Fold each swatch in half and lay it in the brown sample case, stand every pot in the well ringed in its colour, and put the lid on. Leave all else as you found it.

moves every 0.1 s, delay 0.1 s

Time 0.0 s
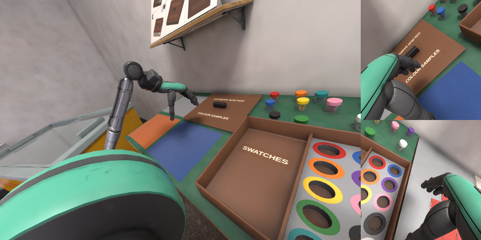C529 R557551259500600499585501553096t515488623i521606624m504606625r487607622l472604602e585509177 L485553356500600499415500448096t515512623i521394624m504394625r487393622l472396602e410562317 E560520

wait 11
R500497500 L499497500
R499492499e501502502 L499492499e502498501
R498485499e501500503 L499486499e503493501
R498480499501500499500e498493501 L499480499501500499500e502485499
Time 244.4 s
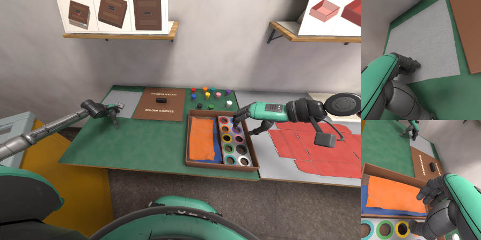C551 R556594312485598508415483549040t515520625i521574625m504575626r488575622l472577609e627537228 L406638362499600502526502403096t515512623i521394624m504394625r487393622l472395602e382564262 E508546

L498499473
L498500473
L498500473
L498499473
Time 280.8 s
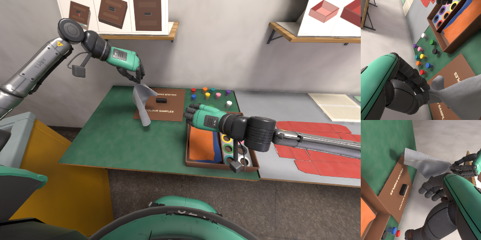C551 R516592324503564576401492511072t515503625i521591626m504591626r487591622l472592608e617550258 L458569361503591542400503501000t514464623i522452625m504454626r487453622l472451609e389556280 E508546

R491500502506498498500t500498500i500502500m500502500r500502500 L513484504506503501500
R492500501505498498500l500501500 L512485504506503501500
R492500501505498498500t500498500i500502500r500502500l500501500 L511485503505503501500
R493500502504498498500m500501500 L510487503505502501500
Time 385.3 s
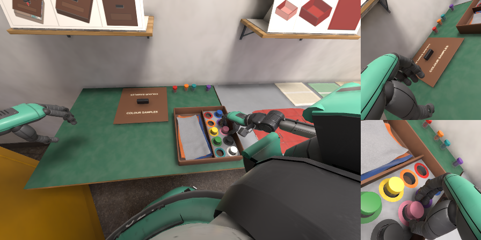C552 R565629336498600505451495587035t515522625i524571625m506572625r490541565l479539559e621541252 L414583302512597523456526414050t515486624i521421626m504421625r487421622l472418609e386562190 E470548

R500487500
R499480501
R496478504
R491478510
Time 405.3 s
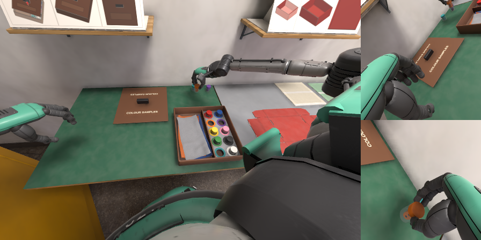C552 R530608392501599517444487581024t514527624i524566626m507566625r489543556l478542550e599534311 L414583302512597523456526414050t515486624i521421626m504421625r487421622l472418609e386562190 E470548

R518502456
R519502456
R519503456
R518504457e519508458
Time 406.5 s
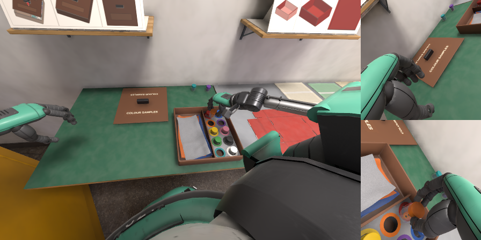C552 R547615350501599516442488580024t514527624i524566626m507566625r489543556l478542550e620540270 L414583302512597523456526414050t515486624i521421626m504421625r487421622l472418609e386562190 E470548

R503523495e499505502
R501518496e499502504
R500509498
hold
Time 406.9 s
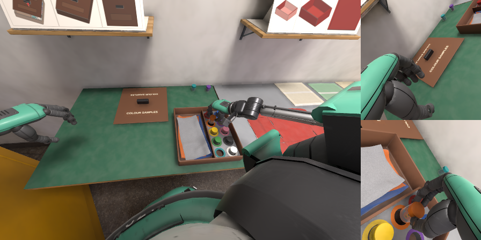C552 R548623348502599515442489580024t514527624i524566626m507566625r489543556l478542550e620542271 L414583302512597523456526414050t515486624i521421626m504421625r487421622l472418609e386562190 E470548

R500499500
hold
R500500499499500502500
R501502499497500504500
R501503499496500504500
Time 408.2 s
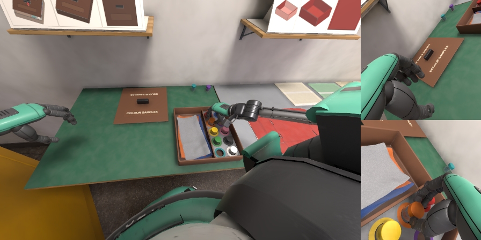C552 R548627347497599511442489581025t516526625i524566626m507566625r490543556l478542550e619540274 L414583302512597523456526414050t515486624i521421626m504421625r487421622l472418609e386562190 E470548

Rt501512497e499500503
hold
hold
hold
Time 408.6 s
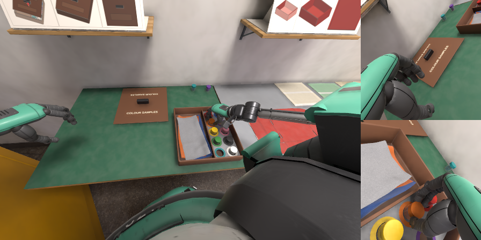C552 R548629347497599511442489581025t515526625i524566626m507566625r490543556l478542550e619540275 L414583302512597523456526414050t515486624i521421626m504421625r487421622l472418609e386562190 E470548

Rt500506499i499496499m500498500
Rt501500500i500499500m500499500
Rt500499500i500501500m500501500
Rt500499500i500502500m500502500
Rt500499500i500503500m500503500
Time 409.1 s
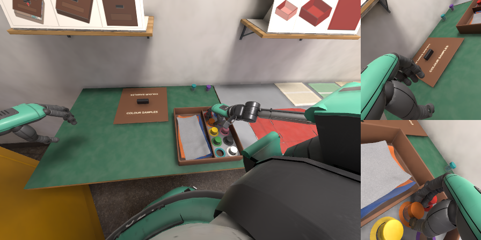C552 R548629347497599511442489581027t515525625i524567626m507567625r490543556l478542550e619540275 L414583302512597523456526414050t515486624i521421626m504421625r487421622l472418609e386562190 E470548

R500500500t500498500i500503500m500503500
Rt500496500i500504500m500504500r500498503l500499503
Rt500497499m500502500r500499503
Rt500499499r500498507l501498506
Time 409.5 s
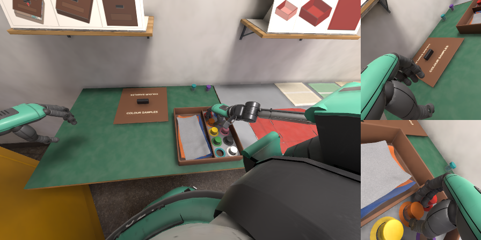C552 R548629347497599511442489581033t515523625i524571626m507570625r490543556l478541551e619540275 L414583302512597523456526414050t515486624i521421626m504421625r487421622l472418609e386562190 E470548

Ri500500499r500500504l501499503
Rr500500502
Rr500500502l500500502
hold
Rr500500502
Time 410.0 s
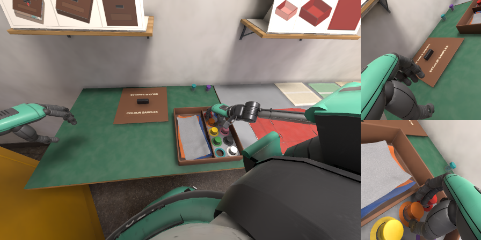C552 R548629348497599511442489581035t515522624i524572625m507571625r490541563l478540557e619540275 L414583302512597523456526414050t515486624i521421626m504421625r487421622l472418609e386562190 E470548

Rr500500502l501500502
R500496500
R500489500
R500484500r500499501
R500483501
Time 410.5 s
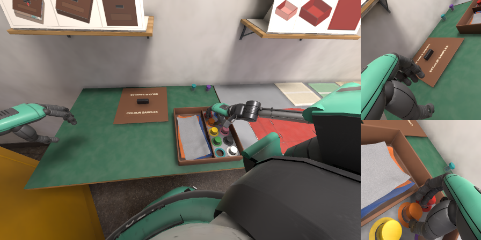C552 R548627348497599511442489581035t515522624i524572625m507571625r490541565l479539559e619540275 L414583302512597523456526414050t515486624i521421626m504421625r487421622l472418609e386562190 E470548

R501484507
R502484516500501500500
R502486524500502499500
R502489528
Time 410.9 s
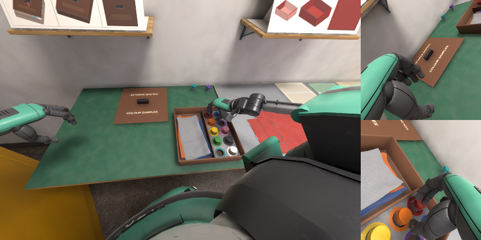C552 R549619352497599511443489581035t515522624i524572625m507571625r490540566l479539559e619536276 L414583302512597523456526414050t515486624i521421626m504421625r487421622l472418609e386562190 E470548

R502491529500502500500t500499500i500501500m500501500
R503492530500502500500
R503493531500502499500m500502500
R504494533500502499500
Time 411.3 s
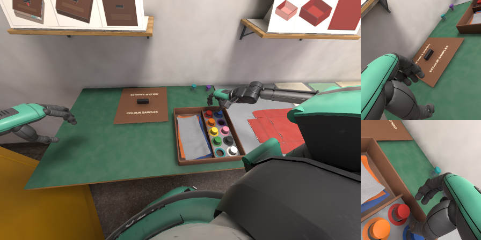C552 R550616362498599511445490583036t515521624i524572625m507572625r490540566l479539559e617536282 L414583302512597523456526414050t515486624i521421626m504421625r487421622l472418609e386562190 E470548

R504495535500502500500t500499500i500501500
R504495537500503500500
R503496537500503499500t500498500i500502500m500501500
R503497537
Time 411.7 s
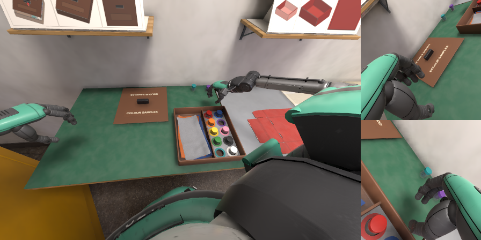C552 R551614379499599510448491585038t515520624i524574625m507573625r490540566l479539559e612536294 L414583302512597523456526414050t515486624i521421626m504421625r487421622l472418609e386562190 E470548

R503499536500502499500t500498500m500502500
R504499537500503499500
R504500537i500501500
R504502537501502500500
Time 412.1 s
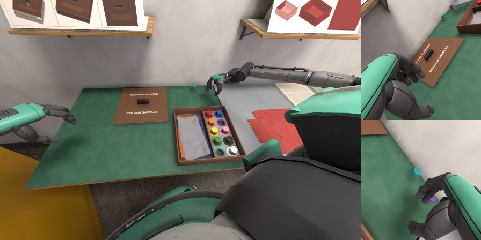C552 R552614392501600509450492586041t515519624i524575625m507575625r490540566l479539559e608536301 L414583302512597523456526414050t515486624i521421626m504421625r487421622l472418609e386562190 E470548

R503503535501503500500t500499500m500501500
R503503533500503499500
R503503531500502499500e477501523
R503504529500502499500
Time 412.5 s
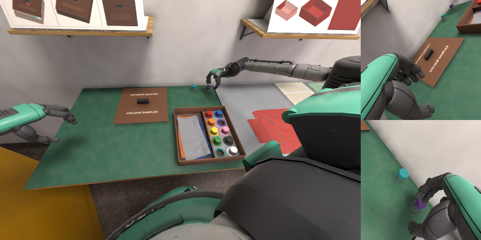C552 R554615406501600509453492588043t515518624i524576625m507576625r490540566l479539559e599538311 L414583302512597523456526414050t515486624i521421626m504421625r487421622l472418609e386562190 E470548

R503504527
R503507523501502499500
R502509520
R502512518500501500500
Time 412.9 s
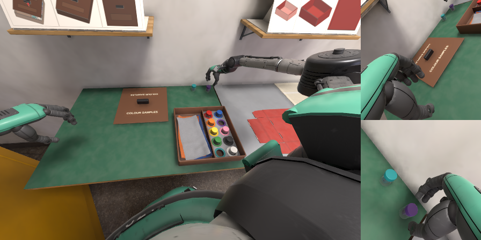C552 R555618417503600509455493589043t515518624i524576625m507576625r490540566l479539559e590539318 L414583302512597523456526414050t515486624i521421626m504421625r487421622l472418609e386562190 E470548

R502514515500501500500
R502515513
R501511509
hold
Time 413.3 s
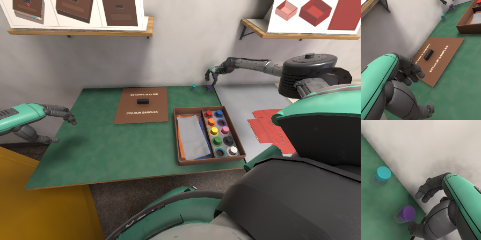C552 R556624425503600509456493589043t515518624i524576625m507576625r490540566l479539559e580546323 L414583302512597523456526414050t515486624i521421626m504421625r487421622l472418609e386562190 E470548

hold
hold
R500500500
hold
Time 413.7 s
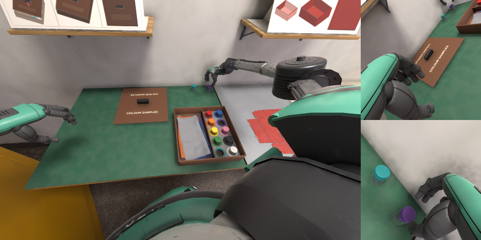C552 R556624425503600509456493589043t515518624i524576625m507576625r490540566l479539559e580546324 L414583302512597523456526414050t515486624i521421626m504421625r487421622l472418609e386562190 E470548

hold
R500504500
R500508500
R500511500
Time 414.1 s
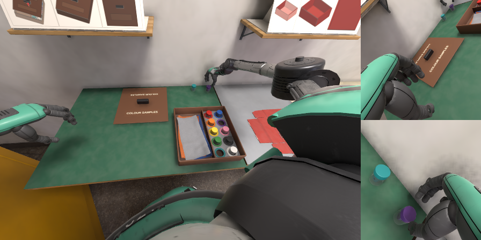C552 R556626425503600509456493589043t515518624i524576625m507576625r490540566l479539559e579547324 L414583302512597523456526414050t515486624i521421626m504421625r487421622l472418609e386562190 E470548

R500512500
R500513499
R500510500
R500506500
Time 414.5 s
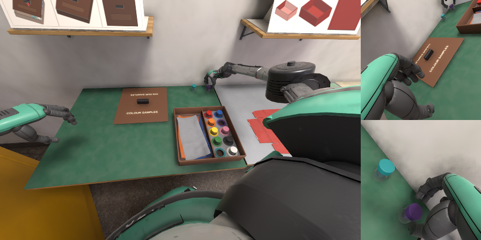C552 R556631425503600509456493589043t515518624i524576625m507576625r490540566l479539559e577551324 L414583302512597523456526414050t515486624i521421626m504421625r487421622l472418609e386562190 E470548

R500502500
hold
Rt500503500i500498500m500497500
Rt500505500i500496500m500495500
Ri500496500m500495500
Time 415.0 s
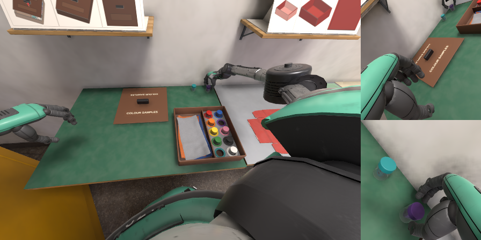C552 R556631425503599510456493589039t515520624i524574625m507574625r490540566l479539559e576551324 L414583302512597523456526414050t515486624i521421626m504421625r487421622l472418609e386562190 E470548

Rt500504500i500496500m500495500
Rt500503500i500496500m500495500
Rt500503500i500496500m500495500
Rt500503500i500496500m500495500
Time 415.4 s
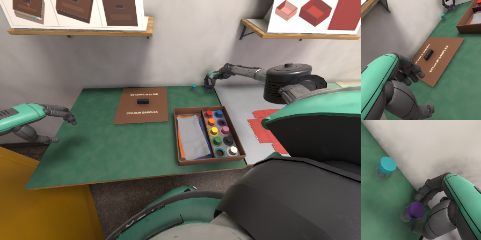C552 R556631425503599510456493589030t515524624i524569625m507568625r490540566l479539559e576551324 L414583302512597523456526414050t515486624i521421626m504421625r487421622l472418609e386562190 E470548

Rt500504500i500496500m500495500
Rt500499500i500496500m500499500
Rt500503499i499500500m499498499
Rt501508498i499498499m499497498r500500498l500500499
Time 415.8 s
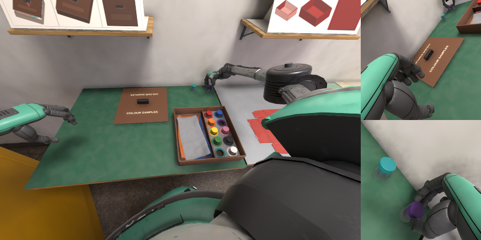C552 R556631425503599510456493589027t515524624i524566625m507565626r490540566l479539559e576551324 L414583302512597523456526414050t515486624i521421626m504421625r487421622l472418609e386562190 E470548

Rt501513497i499497499m500495498r500500497l500500497
Ri499495499m500495498l501500497
Rr500500497
Rm500494498r500500497l501501498
Rl500500498
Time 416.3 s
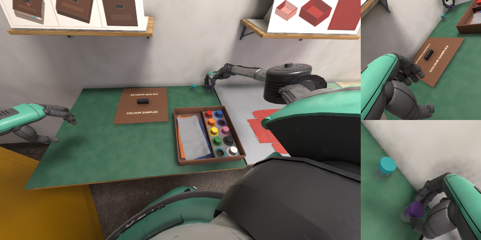C552 R556631425503599510456493589025t515526624i523567625m506565625r490540562l479540556e576551324 L414583302512597523456526414050t515486624i521421626m504421625r487421622l472418609e386562190 E470548

Rr500500497l500500498
R500498500t500510498l500500498
R500492500
R500484500r500501497l500501498
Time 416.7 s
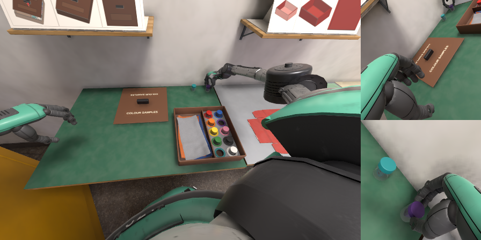C552 R556631425503599509456493589025t515526624i523566625m507565625r490540559l479540553e576551324 L414583302512597523456526414050t515486624i521421626m504421625r487421622l472418609e386562190 E470548

R500479500
R501477499
R500476496m500495499r500501499l500501499e514481496
R501475491
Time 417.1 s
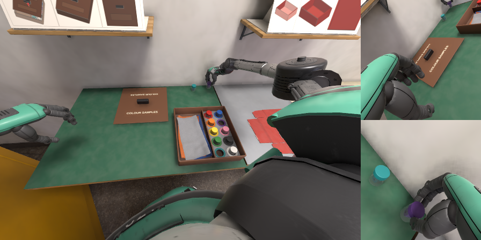C552 R556623425503599510456493589025t515526624i523566625m507565625r490541557l478541552e580546323 L414583302512597523456526414050t515486624i521421626m504421625r487421622l472418609e386562190 E470548

R502477483
R503479476r500502499
R503485471
R503489470499499500500
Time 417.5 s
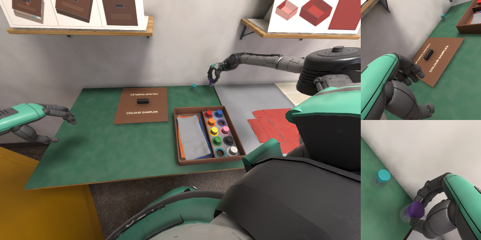C552 R557614417503599510456493589025t515526624i523566625m507565626r490543556l478542551e590538318 L414583302512597523456526414050t515486624i521421626m504421625r487421622l472418609e386562190 E470548

R503493467
R503493465500499500500
R504494461500499500500
R505495459
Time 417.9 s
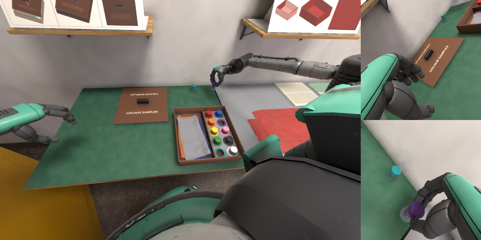C552 R558611404503599510455493589025t515526624i523566625m507565626r490543556l478542551e602536308 L414583302512597523456526414050t515486624i521421626m504421625r487421622l472418609e386562190 E470548

R505497459499499500500
R504499459
R503500459499499500500
R504502458
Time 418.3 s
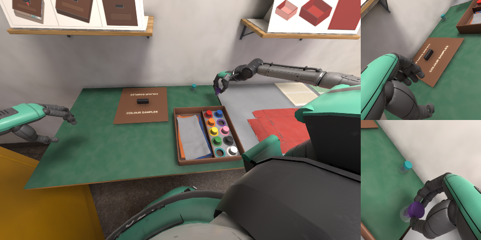C552 R560610387503599510454493589025t515526624i523566625m507565626r490543556l478542551e611536295 L414583302512597523456526414050t515486624i521421626m504421625r487421622l472418609e386562190 E470548

R505503457499499500500e515503465
R505503457e514504463
R504504460500499500500
R503504463500499500500
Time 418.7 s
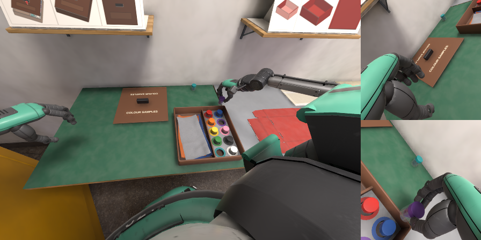C552 R561611368503599510453492588025t515526624i523566625m507565626r490543556l478542551e619537277 L414583302512597523456526414050t515486624i521421626m504421625r487421622l472418609e386562190 E470548

R503508466499499500500
R502506471
R502506477
R502508482499499500500
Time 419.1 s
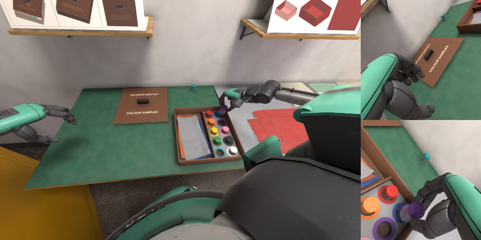C552 R562613356503599510452493588025t515526624i523566625m507565626r490543556l478542551e620536269 L414583302512597523456526414050t515486624i521421626m504421625r487421622l472418609e386562190 E470548

R502513487e501504491
R501517490
R501520493
R501519494
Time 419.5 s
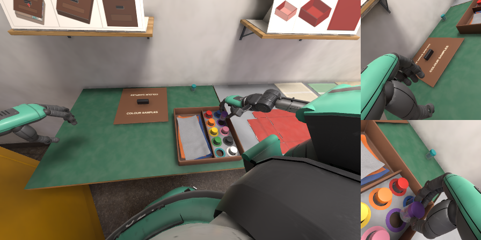C552 R563620351503600509452493587025t515526624i523566625m507565626r490543556l478542551e621538265 L414583302512597523456526414050t515486624i521421626m504421625r487421622l472418609e386562190 E470548

R500512497
hold
R500500500
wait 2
R501501500499500501500
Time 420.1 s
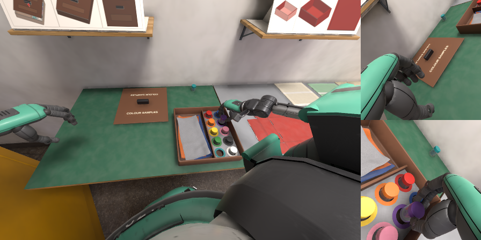C552 R563623350503600509452493587025t515526624i523566625m507565626r490543556l478542551e621539266 L414583302512597523456526414050t515486624i521421626m504421625r487421622l472418609e386562190 E470548

R502503500498500503500
R502504500
R501505500499500501500
R500505500
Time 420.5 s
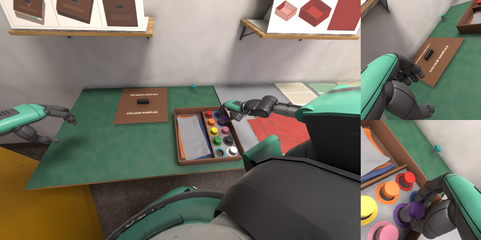C552 R564624350500600507452494587025t515526624i523566625m507565626r490543556l478542551e621538266 L414583302512597523456526414050t515486624i521421626m504421625r487421622l472418609e386562190 E470548

R500505500
R500505500
R500507500
R500508500
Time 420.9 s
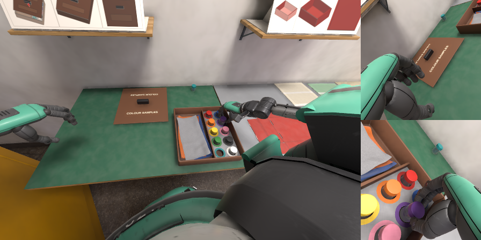C552 R563627350500600507452494587025t515526624i523566625m507565626r490543556l478542551e621539268 L414583302512597523456526414050t515486624i521421626m504421625r487421622l472418609e386562190 E470548

R500508500
hold
hold
hold
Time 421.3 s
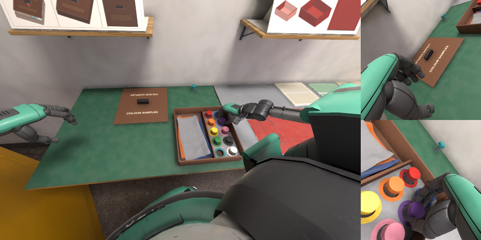C552 R564629350500600507452494587025t515526624i523566625m507565626r490543556l478542551e620540269 L414583302512597523456526414050t515486624i521421626m504421625r487421622l472418609e386562190 E470548

Rt500505499i500497499m500497499
R500500500t500501500i500499500m500499500
Rt500499500i500501500m500501500
Rt500499500i500502500m500502500
Rt500498500i500503500m500503500
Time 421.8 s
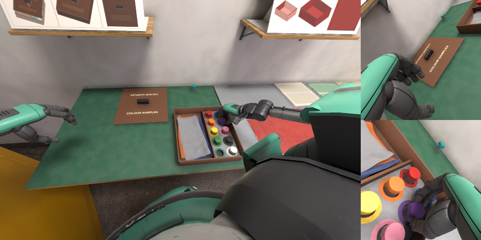C552 R564629350500600507452494587027t515524624i524567625m507566626r490543556l478542551e620540269 L414583302512597523456526414050t515486624i521421626m504421625r487421622l472418609e386562190 E470548

Rt500497500i500503500m500503500
Ri500503500m500504500r500499501l500499501
Rt500499500m500504500r500499502l500500503
Rr500498506l500499503
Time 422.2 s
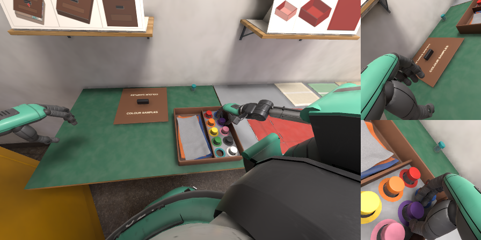C552 R563629350500600507452494587034t514521624i524571625m507570626r490543556l478541552e620540269 L414583302512597523456526414050t515486624i521421626m504421625r487421622l472418609e386562190 E470548

Rr500499504l501498506
Rm500500499r500499507
Rr500499505l500500503
Rr500499503l500500502
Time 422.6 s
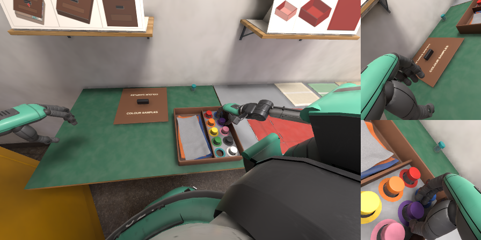C552 R563629350500600507452494587035t514522624i524571625m507572626r490541562l479539557e620540269 L414583302512597523456526414050t515486624i521421626m504421625r487421622l472418609e386562190 E470548

Rr500500502
hold
R500496500
R500488500
R499482500
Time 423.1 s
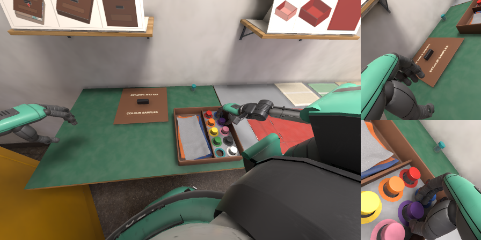C552 R563629350500600507452494587035t514522624i524571625m507572625r490541566l478539559e620539268 L414583302512597523456526414050t515486624i521421626m504421625r487421622l472418609e386562190 E470548

R499480502
R497480507e500496500
R493480515500499500500e499499508
R489482522
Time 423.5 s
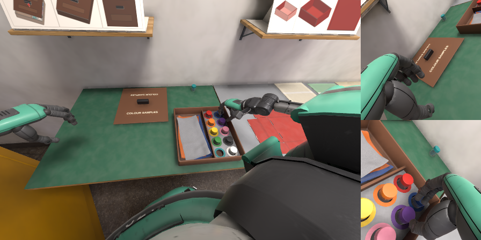C552 R563620352500600507452494587035t514522624i524571625m507572625r490541566l478539559e621537268 L414583302512597523456526414050t515486624i521421626m504421625r487421622l472418609e386562190 E470548

R489486526501499500500
R488490527501499500500i500501500m500501500
R487492529
R486493531501499500500t501499500i500501500
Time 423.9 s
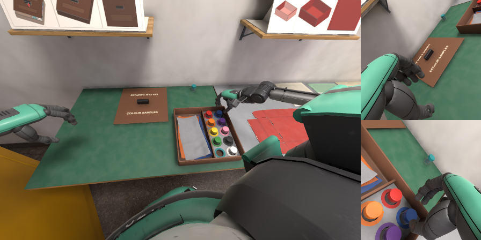C552 R558615362500600508450493587035t514522624i524572625m507572625r490541566l478539559e618537279 L414584302512597523456526414050t515486624i521421626m504421625r487421622l472418609e386562190 E470548

R485494533502499500500i500501500
R484495535i500501500m500501500
R484495537501499500500t500499500
R484496537501499500500t500499500i500501500m500501500
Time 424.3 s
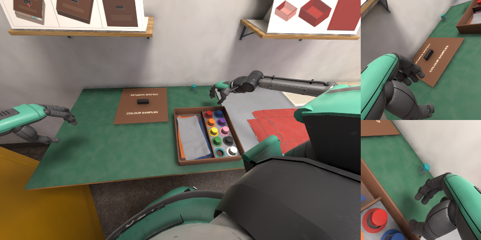C552 R553613374500600509449492586037t515521624i524573625m507573625r490541566l478539559e615536289 L414584302512597523456526414050t515486624i521421626m504421625r487421622l472418609e386562190 E470548

R483498537502499500500
R483499537502499500500t500499500i500501500m500501500
R483499537
R484500537502499500500t500499500i500501500m500501500
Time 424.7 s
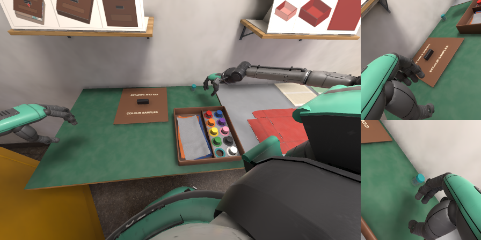C552 R545613392500599510448491585039t515520624i524574625m507574625r490541566l478539559e604536306 L414584302512597523456526414050t515486624i521421626m504421625r487421622l472418609e386562190 E470548

R484501537502498500500t500499500
R484502536t500499500i500501500e471500528
R484503534t500499500e470499525
R486503532502499500500
